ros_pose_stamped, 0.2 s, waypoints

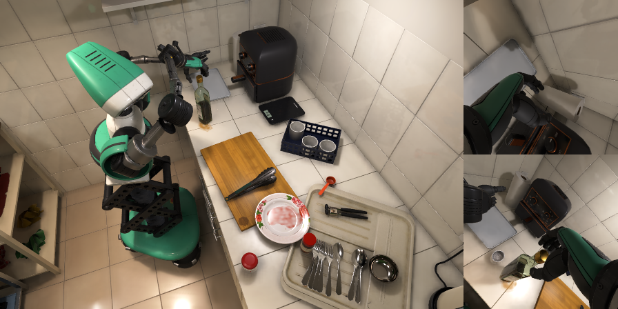R 377 216 290, 11 6 -99, 88 45 13, 56, tips 15 11 125, 21 83 125, 4 83 125, -12 83 122, -28 85 109. L 465 532 202, 93 36 -1, 22 -56 80, 56, tips 15 -11 124, 24 -83 125, 6 -82 125, -10 -41 66, -21 -39 59. Base. Camera 331 -974 1123, 10 63 -77, 98 -21 -4
right_pose: {position: {x: 0.3767, y: 0.2160, z: 0.2897}, orientation: {x: 0.520, y: 0.851, z: 0.056, w: 0.033}}
right_gripper: {position: 0.0565}
right_thumb: {thumb_x: 0.0148, thumb_y: 0.0112, thumb_z: 0.1246}
right_index: {index_x: 0.0210, index_y: 0.0826, index_z: 0.1250}
right_middle: {middle_x: 0.0043, middle_y: 0.0828, middle_z: 0.1252}
right_ring: {ring_x: -0.0123, ring_y: 0.0829, ring_z: 0.1219}
right_little: {little_x: -0.0275, little_y: 0.0846, little_z: 0.1094}
left_pose: {position: {x: 0.4648, y: 0.5322, z: 0.2022}, orientation: {x: 0.565, y: 0.428, z: 0.678, w: 0.193}}
left_gripper: {position: 0.0562}
left_thumb: {thumb_x: 0.0147, thumb_y: -0.0113, thumb_z: 0.1244}
left_index: {index_x: 0.0241, index_y: -0.0826, index_z: 0.1254}
left_middle: {middle_x: 0.0063, middle_y: -0.0823, middle_z: 0.1252}
left_ring: {ring_x: -0.0102, ring_y: -0.0407, ring_z: 0.0659}
left_little: {little_x: -0.0212, little_y: -0.0392, little_z: 0.0595}
base: {forward: 0.0000, left: 0.0000, turn_left: 0.000}

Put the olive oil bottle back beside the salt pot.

right_pose: {position: {x: 0.3765, y: 0.2080, z: 0.3294}, orientation: {x: 0.520, y: 0.852, z: 0.056, w: 0.033}}
right_gripper: {position: 0.0566}
right_thumb: {thumb_x: 0.0149, thumb_y: 0.0113, thumb_z: 0.1246}
right_index: {index_x: 0.0210, index_y: 0.0827, index_z: 0.1250}
right_middle: {middle_x: 0.0040, middle_y: 0.0835, middle_z: 0.1247}
right_ring: {ring_x: -0.0123, ring_y: 0.0831, ring_z: 0.1219}
right_little: {little_x: -0.0270, little_y: 0.0850, little_z: 0.1090}
left_pose: {position: {x: 0.4646, y: 0.5322, z: 0.2023}, orientation: {x: 0.565, y: 0.428, z: 0.678, w: 0.193}}
left_thumb: {thumb_x: 0.0151, thumb_y: -0.0109, thumb_z: 0.1244}
left_index: {index_x: 0.0241, index_y: -0.0828, index_z: 0.1254}
left_middle: {middle_x: 0.0062, middle_y: -0.0817, middle_z: 0.1251}
left_ring: {ring_x: -0.0103, ring_y: -0.0406, ring_z: 0.0661}
left_little: {little_x: -0.0215, little_y: -0.0393, little_z: 0.0588}
base: {forward: 0.0001, left: -0.0002, turn_left: 0.000}
